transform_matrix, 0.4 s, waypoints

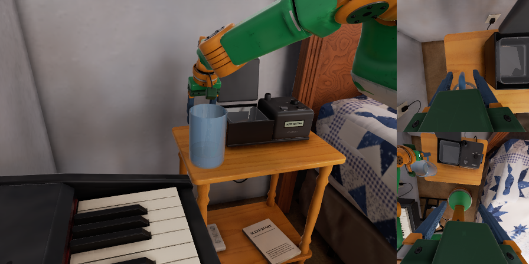R 329 -14 1005, 0 0 -100, 0 -100 0, 80. L 505 244 665, 30 0 -95, 0 -100 0, 50. Camera -235 458 1015, 86 -24 -46, -26 -96 2
right matrix: 1.000 0.000 -0.001 0.329 0.000 -1.000 -0.002 -0.014 -0.001 0.002 -1.000 1.005; gripper: 0.080
left matrix: 0.954 -0.003 0.300 0.505 -0.002 -1.000 -0.004 0.244 0.300 0.003 -0.954 0.665; gripper: 0.050

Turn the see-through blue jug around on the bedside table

right matrix: 1.000 0.000 0.000 0.329 0.000 -1.000 -0.001 -0.014 0.000 0.001 -1.000 1.005
left matrix: 0.953 -0.002 0.302 0.505 -0.001 -1.000 -0.003 0.244 0.302 0.003 -0.953 0.665; gripper: 0.011
